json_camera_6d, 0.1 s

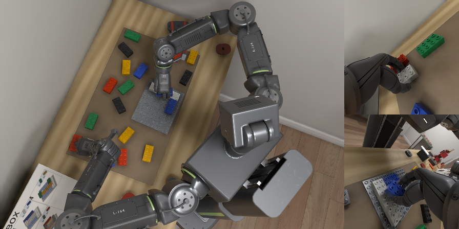R -28 -92 1348, -9 28 96, 5 96 -28, 27, tips 14 19 104, 19 58 105, 5 58 105, -9 36 47, -18 35 43. L -321 126 1308, -10 27 96, 95 32 1, 37, tips 13 -14 104, 20 -65 105, 5 -64 105, -8 -34 55, -18 -32 50. Base. Camera 1346, 10 -27 -96
{"right": {"position": [-0.028, -0.092, 1.348], "rotation": [0.994, -0.027, 0.105, 0.055, 0.960, -0.275], "gripper": 0.027, "thumb": [0.014, 0.019, 0.104], "index": [0.019, 0.058, 0.105], "middle": [0.005, 0.058, 0.105], "ring": [-0.009, 0.036, 0.047], "little": [-0.018, 0.035, 0.043]}, "left": {"position": [-0.321, 0.126, 1.308], "rotation": [0.304, -0.908, 0.288, 0.948, 0.319, 0.006], "gripper": 0.037, "thumb": [0.013, -0.014, 0.104], "index": [0.020, -0.065, 0.105], "middle": [0.005, -0.064, 0.105], "ring": [-0.008, -0.034, 0.055], "little": [-0.018, -0.032, 0.050]}, "base": [0.000, 0.000, 0.000]}

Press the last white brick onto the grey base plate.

{"right": {"position": [-0.028, -0.073, 1.342], "rotation": [0.958, -0.239, 0.161, 0.273, 0.930, -0.245], "gripper": 0.012, "thumb": [0.013, 0.034, 0.100], "index": [0.019, 0.051, 0.103], "middle": [0.005, 0.051, 0.102], "ring": [-0.008, 0.035, 0.047], "little": [-0.018, 0.035, 0.043]}, "left": {"position": [-0.321, 0.126, 1.308], "rotation": [0.304, -0.908, 0.288, 0.948, 0.319, 0.005], "gripper": 0.038, "thumb": [0.013, -0.014, 0.104], "index": [0.020, -0.065, 0.105], "middle": [0.005, -0.065, 0.105], "ring": [-0.008, -0.034, 0.055], "little": [-0.018, -0.032, 0.050]}, "base": [0.000, 0.000, 0.000]}
